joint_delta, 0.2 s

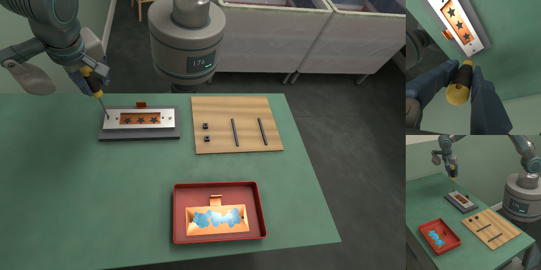R joints 49 34 85 -11 69 117, 375 -465 188, -23 -1 -97, 31 -95 -6, 31. Torso joints 144. Base. Camera 818 -426 604, -41 33 -85, 47 88 11

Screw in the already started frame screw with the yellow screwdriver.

R485463563468421251491 B500500500
